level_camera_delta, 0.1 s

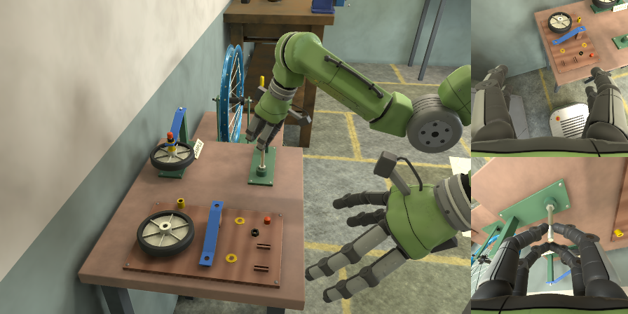R 54 467 761, -28 94 18, -53 0 -85, 3, tips 18 -7 146, 18 11 146, -18 5 146, -18 -5 146. L 137 376 338, -65 70 28, 44 5 90, 126, tips 18 74 147, 18 -74 147, -18 -74 147, -18 74 147. Base. Camera 1333, -1 56 83, 100 1 0

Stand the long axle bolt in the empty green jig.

R501504500500500500497t500514493i500479489m500478488r500522488 L500500500500500500500 B500500500
